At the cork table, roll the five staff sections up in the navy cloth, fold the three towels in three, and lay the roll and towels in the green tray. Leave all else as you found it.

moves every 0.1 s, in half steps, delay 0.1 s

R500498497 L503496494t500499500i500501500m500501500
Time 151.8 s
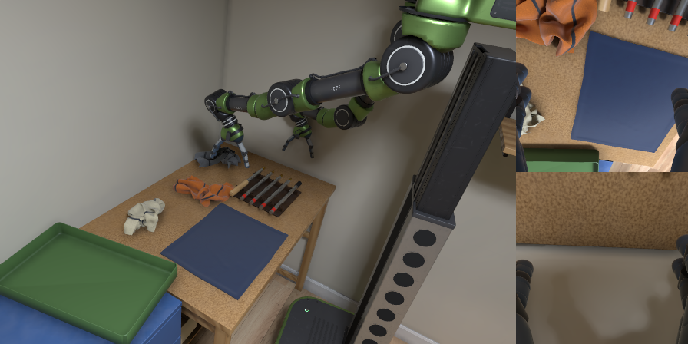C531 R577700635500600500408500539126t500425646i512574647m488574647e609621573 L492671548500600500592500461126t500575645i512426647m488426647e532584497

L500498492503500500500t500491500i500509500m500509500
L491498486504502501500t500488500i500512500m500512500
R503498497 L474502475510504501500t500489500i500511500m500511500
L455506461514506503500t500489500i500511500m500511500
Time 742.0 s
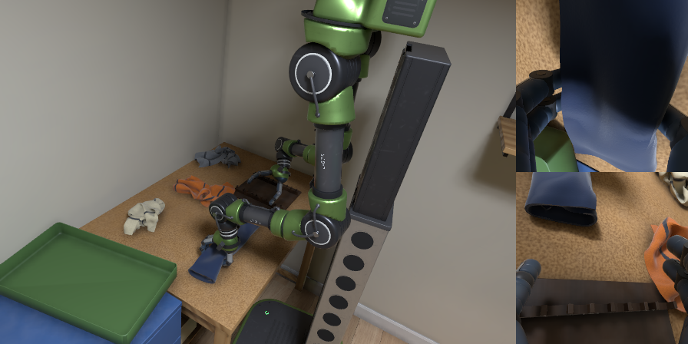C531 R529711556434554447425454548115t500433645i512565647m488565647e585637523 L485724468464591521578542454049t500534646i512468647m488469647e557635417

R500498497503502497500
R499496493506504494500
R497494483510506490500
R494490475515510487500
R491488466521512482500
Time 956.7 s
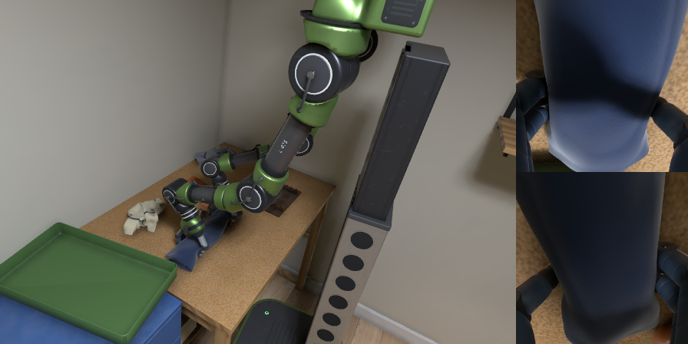C531 R490729524499600500414499551054t500464645i512535646m488536647e552633533 L466729479500600500586500449056t500537645i512464647m488464646e515634446

R503490500 L503490497
R506484497t500501500 L506484497
R510482496 L508480497501500501500t500499500
R513482493 L511482494
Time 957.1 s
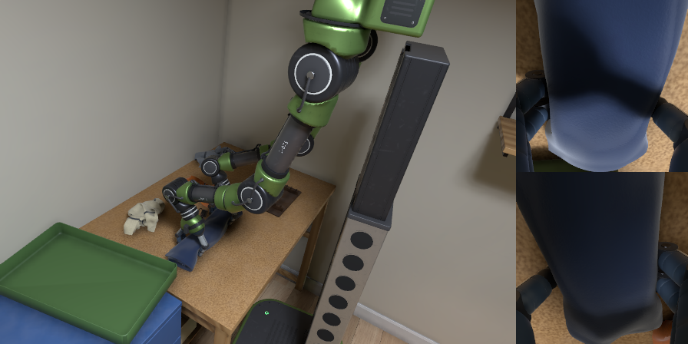C531 R490727524499600501414499551054t500463645i512535646m488536647e554634533 L466727479500600500586500449055t500537645i512464647m488464646e517634445

R518486490501500501500 L517486491501500504500
R521488487 L521490487503500506500
R524492487 L524492487503500506500
R525494486500500503500 L525494486
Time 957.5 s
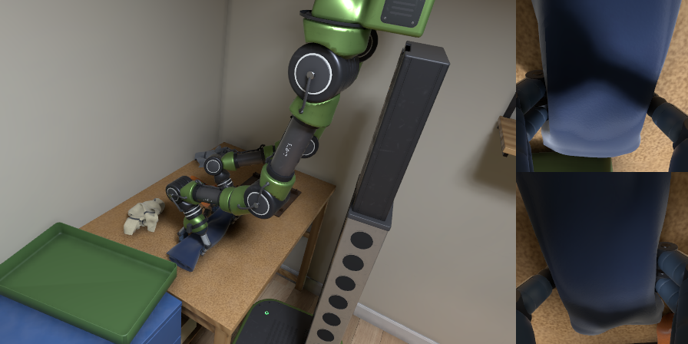C531 R493725523499600501414498551054t500464645i512535646m488535647e558635532 L468725477498600502586503449055t500536645i512465647m488464646e521635442

R523498489 L521496487503498503500
R518498490 L517498491
R511500494 L513498493
R508500497
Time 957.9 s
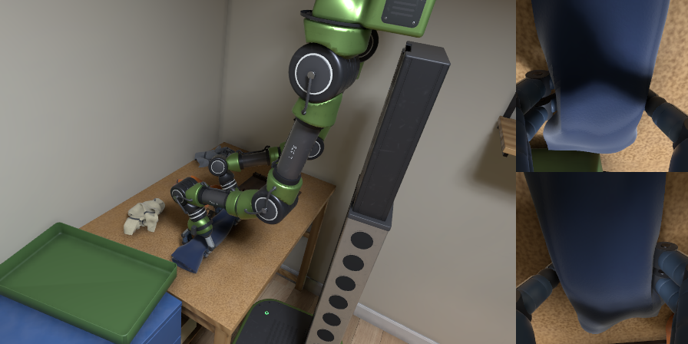C531 R496724521497600501414497551054t500464645i512535646m488535647e563636532 L472724475496600503586505449055t500536645i512465647m488464646e526637438

R504500499
hold
hold
hold
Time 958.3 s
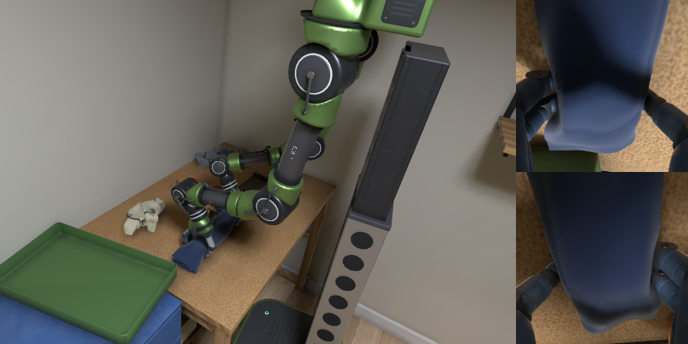C531 R497724521497600501414497551054t500464645i512534646m488535647e563636532 L472724475496600503586505449055t500536645i512465647m488464646e527637438

Rt500499501i500502501m500501501 Lt500501501i500499501m500499501
Rt500488502i500513502m500512502 L500498500t500512502i500488502m500488502
Rt500473501i500523501m500523501 Lt500526501i500477501m500478501
R500498500t500470499i500526499m500526499 Lt500530499i500474499m500474499
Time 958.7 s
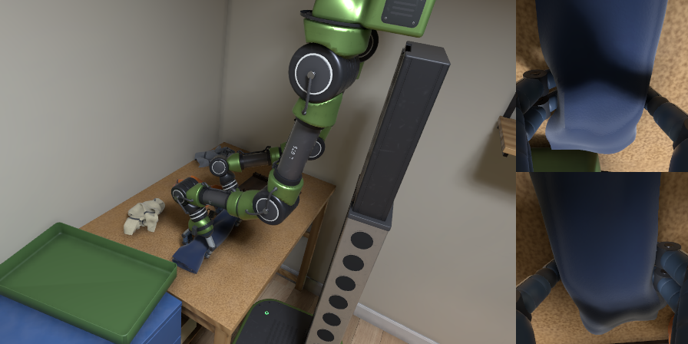C531 R497724520497600501414497551068t500457647i512542648m488542648e563636532 L472724475496600503586505449069t500543647i512458648m488457648e527637438

R499498501t500478498i500522498m500523498 Lt500523498i500477498m500478498
Rt500488498i500515498 L500500500i500485498m500486498
Ri500508499 Lm500493499
hold
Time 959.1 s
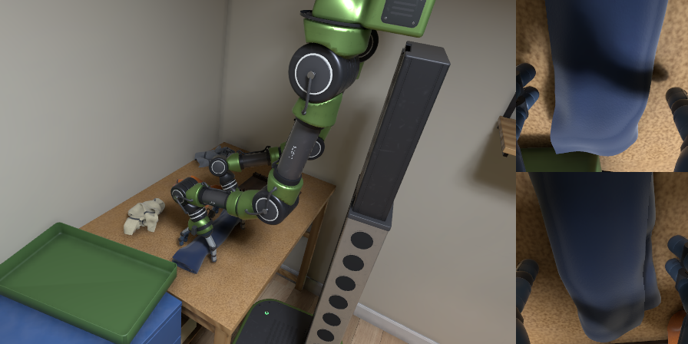C531 R496724521498600501414497551122t500429645i512569646m488569647e563636532 L472724475496600503586505449123t500571645i512431647m488431647e526637438

R500500500500500497500 L501498501
hold
L500498503
hold
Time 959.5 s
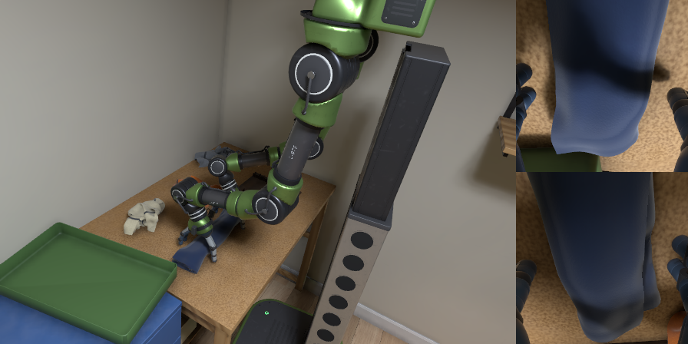C531 R496724521499600501414498551124t500429645i512570646m488569647e562636532 L472724475496600503586505449124t500571645i512430646m488430646e526637438

R500498500 L500500500
hold
hold
R501500501 L500498500
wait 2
R500500500499500499500 L500500500499500499500
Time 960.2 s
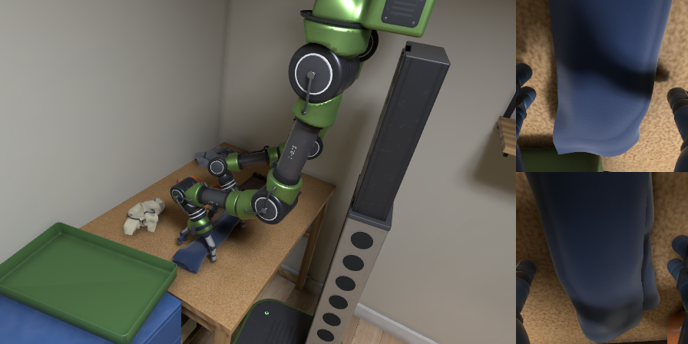C531 R496724521499600501414499551124t500429645i512570646m488569647e562636532 L471724476496600503586505449124t500571645i512430646m488430646e526637439

R500502500 L500502500
L499504501
R500502500 L501504501499500499500
R500502500 L501504501
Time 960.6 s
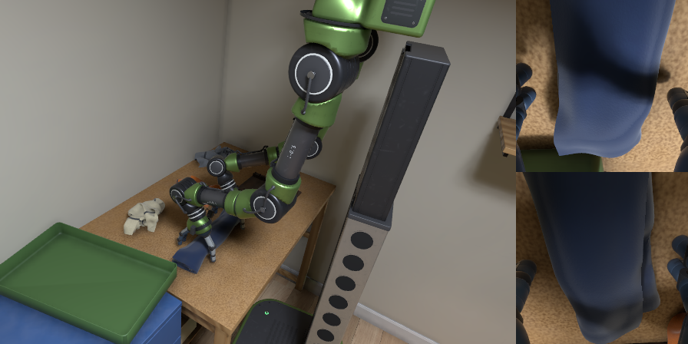C531 R496725521500600500414500551124t500429645i512570646m488569647e561635532 L471725476497600502586504449124t500571645i512430646m488430646e525636439

R500504500 L501502501499502499500
L500502500499500499500
R501502501 L500502500499500499500
hold
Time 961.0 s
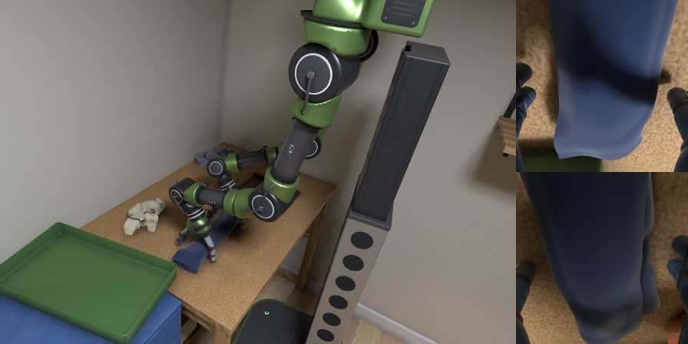C531 R496725521500600500414499551124t500429645i512570646m488569647e560635532 L471725476498600501586503449124t500571645i512430646m488430646e524636440

hold
hold
R501506499 L503504500499500499500
R501512499 L503512500
R501516499 L503516500499500496500
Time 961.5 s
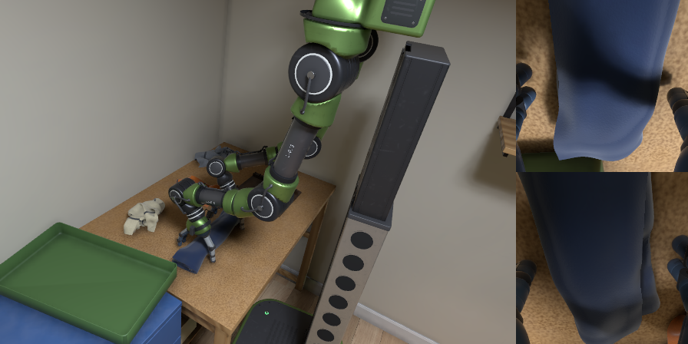C531 R496726521500600500414499551124t500429645i512570646m488569647e560635532 L471726476498600501586502449124t500571645i512430646m488430646e523636441

R503516500 L501518499
R503512500
hold
hold
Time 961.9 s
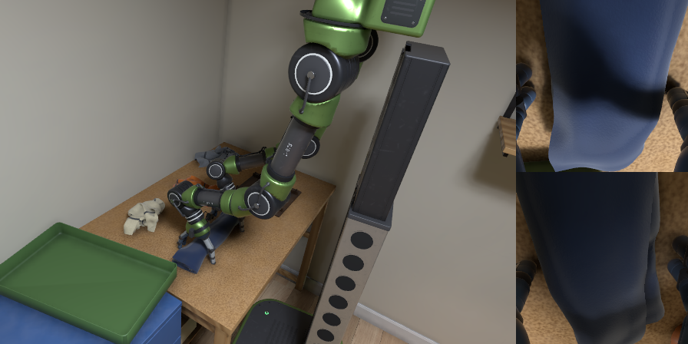C531 R496729521500600500414500551124t500429645i512570646m488569647e559635532 L471729476500600500586500449124t500571645i512430646m488430646e521635442

hold
Rt500505500i500495500m500496500 L503500500t500496500i500505500m500505500
R504498499t500512500i500487500m500488500 L503500500t500488500i500512500m500512500
Rt500512500i500487500 L504500499t500488500i500512500m500512500
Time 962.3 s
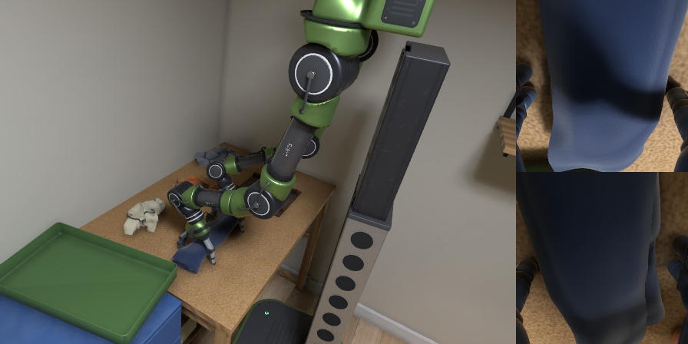C531 R496729521500600500414499551118t500432645i512567646m488567647e558635532 L471729476500600500586500449118t500569646i512433647m488433647e521635442

R506498497t500512500i500488500m500489500 L504498499t500488500i500512500m500512500
R506500497t500512500i500488500m500489500 L506498497t500489500i500512500m500512500
R506500497t500512500i500487500m500489500 Lt500488500i500512500m500512500
R506500497t500510500i500495500m500489500 L506500497t500498500i500501500m500501500
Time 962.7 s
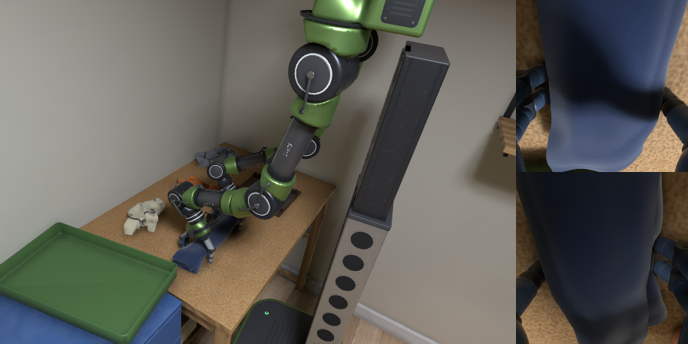C531 R496729521500600500414499551090t500446646i512552646m488554647e559635532 L471729476500600500586500449090t500555646i512447647m488447647e521636442

Rt500505500i500495500m500496500 Lt500496500i500504500m500504500
Rt500503500m500495500 L506500497t500490500i500508500m500508500
Rt500503500m500498500 Lt500484499i500513500m500513500
Rt500508500i500494500m500493500 Lt500486498i500512499m500513499
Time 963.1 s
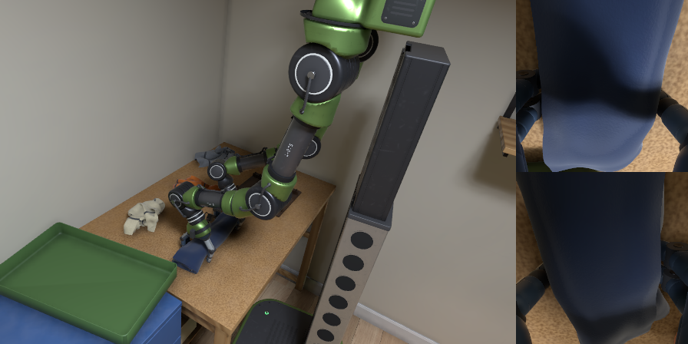C531 R497729521499600500414499551074t500455646i512545646m488547647e560635532 L472729475500600500586500449076t500547646i512454647m488453646e522636441

R501500501t500514499i500490500m500490500 L501500501t500489498i500511499m500512499
R499500501t500514498i500489499m500489499 L499500501i500509499m500509499
R497500503i500491499m500491499 Lt500496500i500507500m500506500
Rt500505500i500493500m500492500 L499498501t500498500i500505500
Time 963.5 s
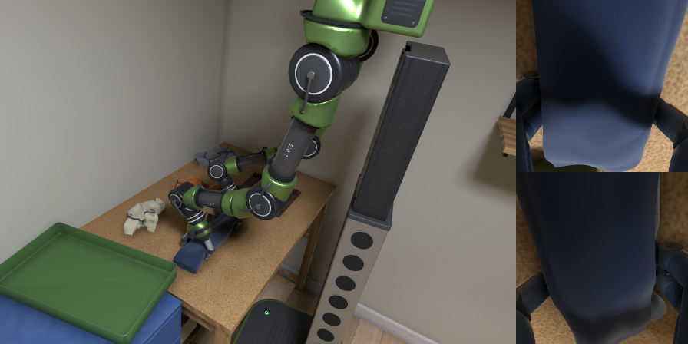C531 R496729521500600500414499551055t500466645i512538646m488539646e559635532 L472729475500600500586500449052t500534644i512464646m488465646e521636442

R499498501t500503500i500494500m500495500 L499498501i500504500m500503500
R499498501t500502500i500496500 L497498503t500498500i500503500m500502500
R499500501t500502500m500497500 Lt500499500i500502500m500501500
R497500503t500502500i500497500 L497500503
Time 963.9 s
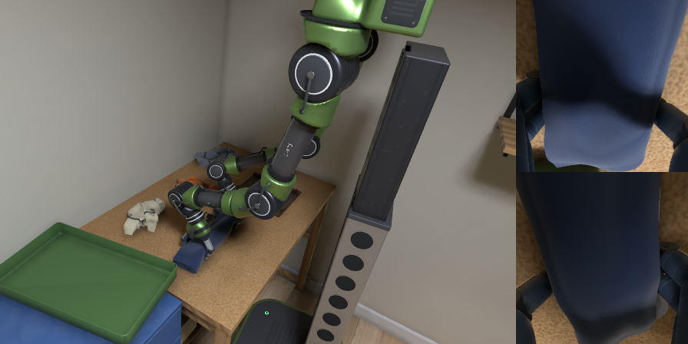C531 R496729521500600500414499551055t500465645i512536646m488538647e559635532 L471729476500600500586500449053t500536645i512465646m488466646e521636442

Rt500501500i500498500m500498500 L497500503t500499500i500501500
Rm500499500
hold
Rt500502500i500499500
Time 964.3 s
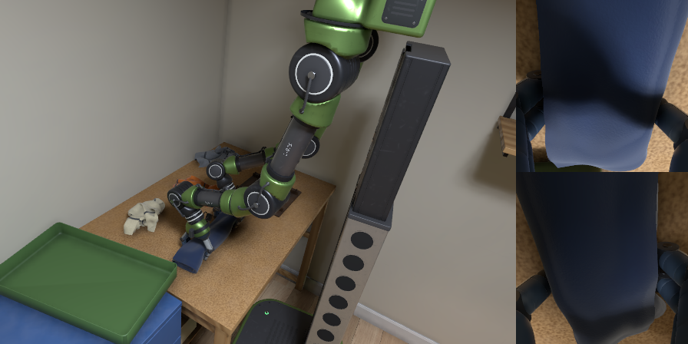C531 R496729521500600500414499551056t500463645i512536646m488537647e558635532 L471729476500600500586500449054t500537645i512466646m488467646e520635442

R500500500
Lm500500501
Rt500502500
R499500501t500506500i500496500m500497500 L499498501t500495500i500503500m500502500
R496500504t500511498i500492499m500493499 L494500503t500489499i500507499m500506499
R494500503t500517496i500488498m500489498 L493500504t500484497i500511498m500510498
Rt500517496i500488498m500488498 Lt500483496i500512498m500512498
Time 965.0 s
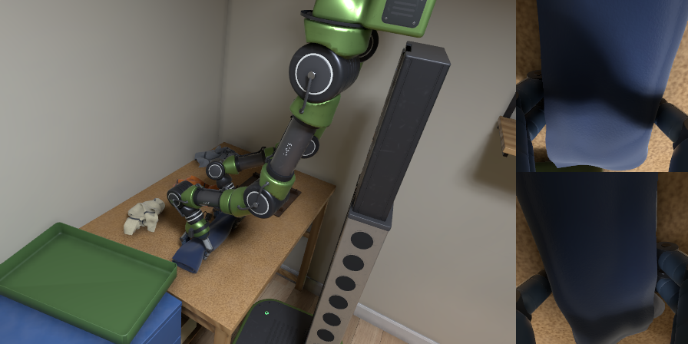C531 R495729521500600500414500551054t500464645i512535647m488536647e558635532 L470729476500600500586500449052t500536645i512466646m488467646e520635443

Rt500516497i500488498m500488498 Lt500484496i500512498m500512498
R503498500t500511498i500489498m500489498 Lt500489498i500511498m500511498
Rt500509499i500490499m500490499 Lt500491499i500510499m500509499
R503498500t500508499i500490499m500491499 Lt500492499i500510499m500509499
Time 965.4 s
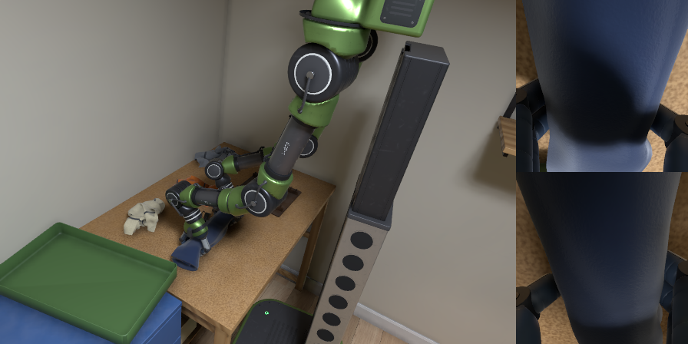C531 R494729522500600500414500551027t500480642i512524645m488525645e557635532 L469729477500600500586500449027t500521642i512477645m488477645e519635443

Rt500508499i500491499m500492499 Lt500492498i500509498m500509498
Rt500509498i500491498m500491498 Lt500491498i500510498m500509498
Ri500491497 Lm500509498
Rt500510497i500490498m500491498 Lt500490497m500509498
